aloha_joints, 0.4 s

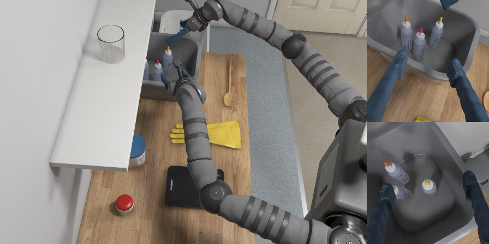R joints 94 45 -71 58 -136 85 -7, 793 -459 254, 64 -7 -77, -11 -99 0, 110. L joints 89 1 -74 64 -120 53 -5, 713 -224 252, 49 -70 -52, -82 -58 0, 66. Camera 368 724 1317, 18 -57 -80, -93 -36 5
[1.551, 0.024, -1.296, 1.115, -2.094, 0.917, -0.079, 0.53, 1.647, 0.777, -1.248, 1.007, -2.378, 1.489, -0.113, 0.89]

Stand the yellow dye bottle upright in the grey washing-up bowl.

done
